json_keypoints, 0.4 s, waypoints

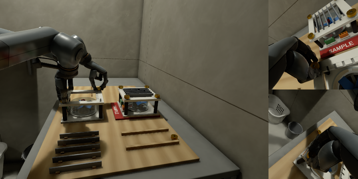R 532 35 935, 1 -1 -100, -26 96 -1, 16, tips 16 31 123, 25 65 124, 6 63 124, -13 40 59. L 673 178 934, -1 1 -100, -96 -27 1, 16, tips 17 -30 123, 25 -63 124, 6 -62 124, -13 -41 60. Base. Camera 634 -574 1171, 27 91 -31, 96 -26 7
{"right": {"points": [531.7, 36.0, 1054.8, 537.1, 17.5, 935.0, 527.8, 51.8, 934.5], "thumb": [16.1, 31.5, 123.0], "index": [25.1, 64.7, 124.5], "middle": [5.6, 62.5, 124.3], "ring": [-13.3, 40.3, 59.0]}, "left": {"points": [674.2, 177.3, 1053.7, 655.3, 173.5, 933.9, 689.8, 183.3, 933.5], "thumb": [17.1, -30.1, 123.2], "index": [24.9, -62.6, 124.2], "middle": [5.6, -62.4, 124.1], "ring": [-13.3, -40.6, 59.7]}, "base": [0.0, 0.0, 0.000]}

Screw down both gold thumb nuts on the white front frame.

{"right": {"points": [530.1, 38.2, 1055.0, 525.9, 27.1, 935.1, 537.4, 45.6, 935.0], "thumb": [18.1, 45.3, 119.1], "index": [24.1, 57.8, 122.3], "middle": [5.6, 55.1, 121.3], "ring": [-13.3, 41.7, 56.8]}, "left": {"points": [672.7, 176.5, 1054.7, 663.6, 184.8, 934.9, 681.7, 173.6, 934.6], "thumb": [18.0, -43.7, 119.4], "index": [24.4, -55.3, 122.1], "middle": [5.6, -55.7, 121.5], "ring": [-13.4, -42.3, 56.3]}, "base": [0.2, 0.0, 0.000]}
